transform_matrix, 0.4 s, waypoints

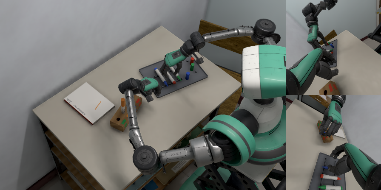R 511 -19 131, 2 4 -100, 52 85 4, 28, tips 15 25 124, 24 68 126, 6 69 125, -10 40 66, -21 39 59. L 479 132 124, -11 -18 -98, -2 98 -18, 20, tips 15 -29 124, 21 -64 126, 4 -64 126, -12 -65 122, -28 -67 109. Base. Camera -145 918 1486, 39 -44 -80, -72 -69 3
right matrix: -0.853 0.522 0.024 0.511 0.522 0.852 0.035 -0.019 -0.002 0.042 -0.999 0.131; gripper: 0.028; thumb: 0.015 0.025 0.124; index: 0.024 0.068 0.126; middle: 0.006 0.069 0.125; ring: -0.010 0.040 0.066; little: -0.021 0.039 0.059
left matrix: -0.994 -0.015 -0.111 0.479 0.005 0.983 -0.182 0.132 0.112 -0.181 -0.977 0.124; gripper: 0.020; thumb: 0.015 -0.029 0.124; index: 0.021 -0.064 0.126; middle: 0.004 -0.064 0.126; ring: -0.012 -0.065 0.122; little: -0.028 -0.067 0.109
base: 0.000 0.000 0.000

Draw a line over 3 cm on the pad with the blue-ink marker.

right matrix: -0.866 0.501 0.010 0.493 0.501 0.865 0.016 -0.143 0.000 0.019 -1.000 0.084; little: -0.022 0.040 0.060
left matrix: -0.981 0.196 -0.008 0.550 0.195 0.973 -0.120 0.002 -0.015 -0.120 -0.993 0.106; thumb: 0.015 -0.030 0.124; index: 0.021 -0.064 0.125; middle: 0.004 -0.065 0.126
